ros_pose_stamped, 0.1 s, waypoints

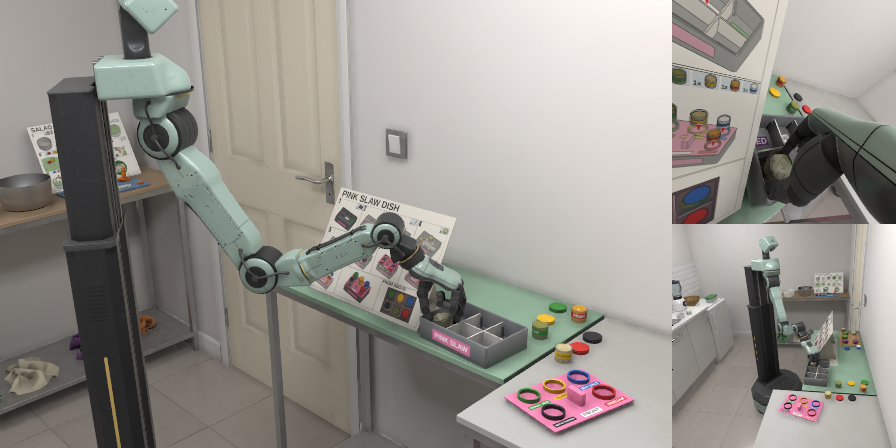R 703 -237 61, 3 0 -100, 97 -26 3, 30, tips 19 23 149, 19 89 150, 8 53 80, -13 50 72. Base. Camera 219 -1857 891, 13 93 -33, 99 -15 -4
pose: {position: {x: 0.7027, y: -0.2373, z: 0.0608}, orientation: {x: 0.793, y: 0.609, z: 0.009, w: 0.010}}
gripper: {position: 0.0296}
thumb: {thumb_x: 0.0195, thumb_y: 0.0226, thumb_z: 0.1489}
index: {index_x: 0.0192, index_y: 0.0894, index_z: 0.1499}
middle: {middle_x: 0.0081, middle_y: 0.0531, middle_z: 0.0802}
ring: {ring_x: -0.0134, ring_y: 0.0501, ring_z: 0.0715}
base: {forward: 0.0000, left: 0.0000, turn_left: 0.000}

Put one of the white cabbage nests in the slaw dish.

pose: {position: {x: 0.7027, y: -0.2373, z: 0.1099}, orientation: {x: 0.796, y: 0.606, z: 0.010, w: 0.012}}
gripper: {position: 0.0307}
thumb: {thumb_x: 0.0183, thumb_y: 0.0209, thumb_z: 0.1489}
index: {index_x: 0.0193, index_y: 0.0891, index_z: 0.1499}
middle: {middle_x: 0.0081, middle_y: 0.0522, middle_z: 0.0808}
ring: {ring_x: -0.0134, ring_y: 0.0494, ring_z: 0.0722}
base: {forward: -0.0009, left: 0.0000, turn_left: -0.001}
